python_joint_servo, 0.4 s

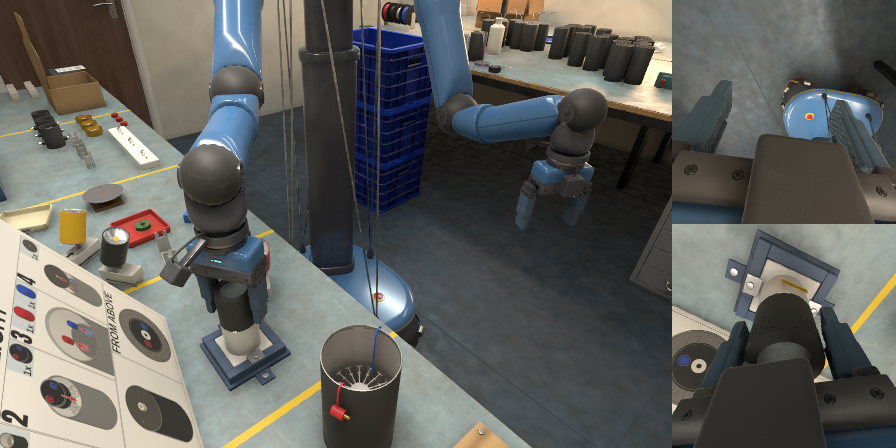R joints 2 49 47 0 -96 -158, 697 -236 101, 0 0 -100, 41 91 0, 67. L joints 19 21 94 0 -115 -19, 524 365 94, 0 0 -100, 0 -100 0, 94. Torso joints 658. Base. Camera 1173 -142 560, -82 10 -56, 13 99 -1
right.servo_j([0.034, 0.847, 0.826, 0.001, -1.668, -2.754])
right.gripper.move(0.067)
left.servo_j([0.324, 0.366, 1.641, 0.000, -2.008, -0.324])
left.gripper.move(0.094)
torso.move(0.658)
base.move(0.000, 0.000, 0.000)

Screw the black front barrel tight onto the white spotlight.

right.servo_j([0.034, 0.847, 0.826, 0.001, -1.669, -2.752])
right.gripper.move(0.048)
